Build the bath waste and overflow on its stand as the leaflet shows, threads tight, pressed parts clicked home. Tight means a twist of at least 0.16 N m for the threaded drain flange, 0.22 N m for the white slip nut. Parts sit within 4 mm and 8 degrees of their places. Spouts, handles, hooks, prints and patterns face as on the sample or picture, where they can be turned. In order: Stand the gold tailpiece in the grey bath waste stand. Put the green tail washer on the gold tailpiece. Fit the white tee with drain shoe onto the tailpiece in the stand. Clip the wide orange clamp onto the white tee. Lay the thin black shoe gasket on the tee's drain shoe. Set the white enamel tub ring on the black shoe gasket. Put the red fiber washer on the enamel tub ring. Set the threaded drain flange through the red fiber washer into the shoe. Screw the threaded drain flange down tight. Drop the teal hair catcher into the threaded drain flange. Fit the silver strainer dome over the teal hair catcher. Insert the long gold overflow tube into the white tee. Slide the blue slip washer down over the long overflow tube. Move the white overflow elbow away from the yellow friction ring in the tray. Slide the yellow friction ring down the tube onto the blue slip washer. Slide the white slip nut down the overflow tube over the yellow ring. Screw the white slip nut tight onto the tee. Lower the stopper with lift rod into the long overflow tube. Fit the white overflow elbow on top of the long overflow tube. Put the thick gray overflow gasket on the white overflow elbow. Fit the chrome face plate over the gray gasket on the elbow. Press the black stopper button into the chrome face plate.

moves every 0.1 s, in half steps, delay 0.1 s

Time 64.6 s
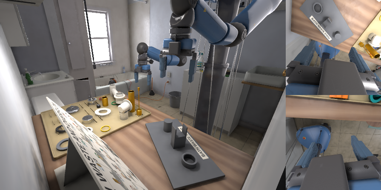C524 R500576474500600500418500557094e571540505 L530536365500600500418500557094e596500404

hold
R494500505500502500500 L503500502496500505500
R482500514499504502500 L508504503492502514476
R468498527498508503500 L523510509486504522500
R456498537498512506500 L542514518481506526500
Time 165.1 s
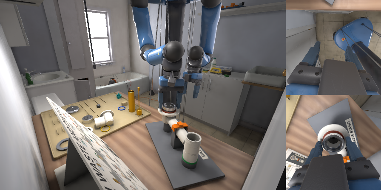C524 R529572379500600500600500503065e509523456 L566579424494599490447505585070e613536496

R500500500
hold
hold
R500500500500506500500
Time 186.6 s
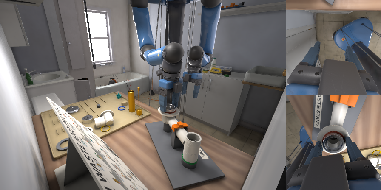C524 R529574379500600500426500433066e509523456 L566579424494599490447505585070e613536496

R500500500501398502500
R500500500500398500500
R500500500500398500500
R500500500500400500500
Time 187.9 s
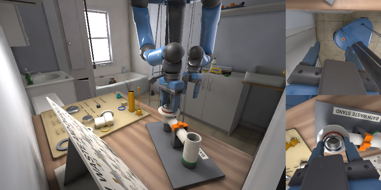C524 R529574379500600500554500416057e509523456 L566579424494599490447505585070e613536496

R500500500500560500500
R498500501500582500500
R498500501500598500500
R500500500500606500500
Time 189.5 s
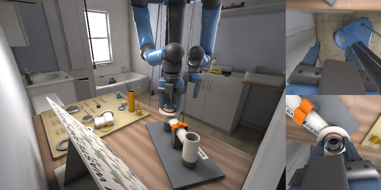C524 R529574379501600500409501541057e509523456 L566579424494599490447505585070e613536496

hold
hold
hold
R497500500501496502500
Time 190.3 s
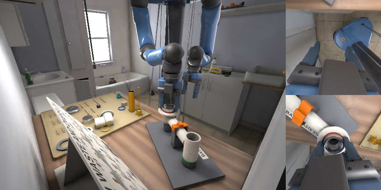C524 R528574379500600500408500538056e509522456 L566579424494599490447505585070e613536496

hold
hold
R498498501
R498484501497500500500
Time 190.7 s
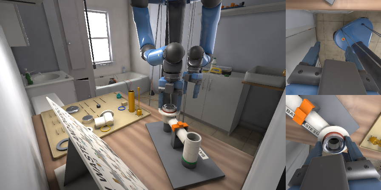C524 R529574379500600500407500537066e509522456 L566579424494599490447505585070e613536496

R497470502493502498500
R490454507478506497500
R482442519464508495500
R464438545465514497500
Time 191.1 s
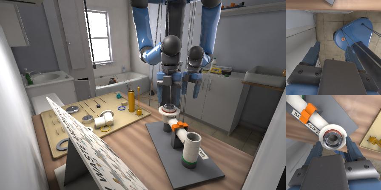C524 R527566380502599488408506540066e508526460 L566579424494599490447505585070e613536496

R447438566473518501468
R437450578480522503500
R430464586484526505500
R428478590489530506500
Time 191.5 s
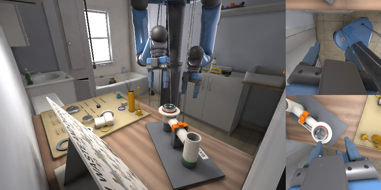C524 R515553395498595468415515550053e502535479 L566579424494599490447505585070e613536496

R427488593493532508500
R426496594496536511500
R424502595496538511500
R423508597493540510500
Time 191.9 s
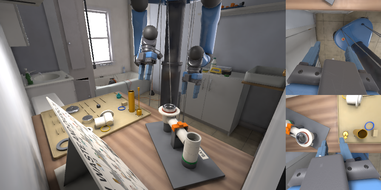C524 R499551415484592464429514569034e497539500 L566579424494599490447505585070e613536496

R423514597492542513500
R424520595494542515500
R427526596497540515500
R429532595501536514500
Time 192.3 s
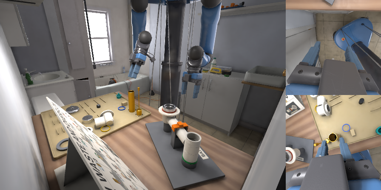C524 R483554437465588468453513587034e493538524 L566579424494599490447505585070e613536496

R430536593504532512500
R435544592507530510500
R437552588509526508500
R440560583508522507500
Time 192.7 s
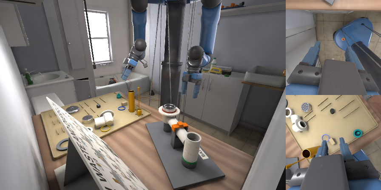C524 R467564457451585481474507596034e495532544 L566579424494599490447505585070e613536496

R447566578505520504500
R454574568504516502500
R463574553504512499500
R477560535505508496500
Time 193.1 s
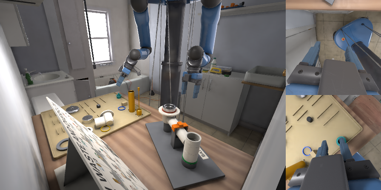C524 R456579474447585492488502599034e509526555 L566579424494599490447505585070e613536496

R487542520505506494500
R493522508
hold
hold
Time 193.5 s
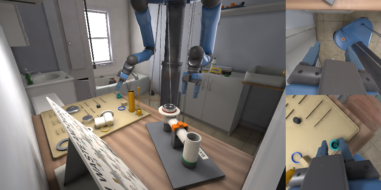C524 R453587478450586496492500600034e517526552 L566579424494599490447505585070e613536496

hold
R501514502500500500490
R503528500
R502530499
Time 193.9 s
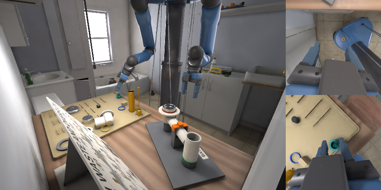C524 R453589478450586496492500600034e517526552 L566579424494599490447505585070e613536496

R500528500
R500524500
R500516500500500500476
hold
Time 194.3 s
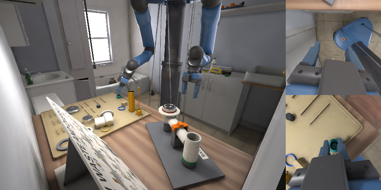C524 R454595478450586496492500600017e516526551 L566579424494599490447505585070e613536496

hold
hold
hold
R500488500
R500472500498500501500
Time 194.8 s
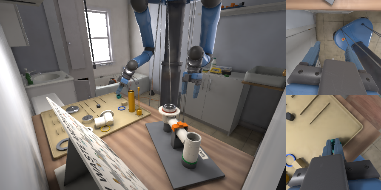C524 R454595478450586496491500600010e516527551 L566579424494599490447505585070e613536496

R501452494493498508500
R502436489487494515500
R506424478478490524500
R511418469471488532500
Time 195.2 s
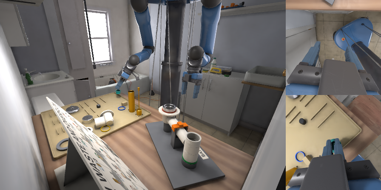C524 R454583476443581488488506599010e515524556 L566579424494599490447505585070e613536496

R518412454467482530500
R529406435464476525500
R541410421462470519500
R551416411461464515500
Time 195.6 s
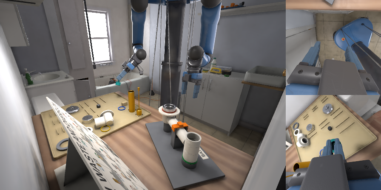C524 R460563464433562459470527591010e490518566 L566579425494599490447505585070e613536496

R558426408467460510500
R566438405478456504500
R569448402490454503500
R569456402498452504500
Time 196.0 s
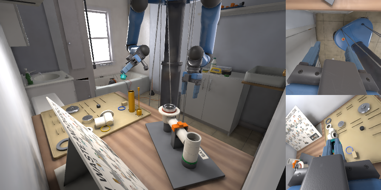C524 R473548443447547429443542570010e477520562 L566579424494599490447505585070e613536496

R570464401500452507500
R571472398500454510500
R571482398508458511500
R570490401520460513500
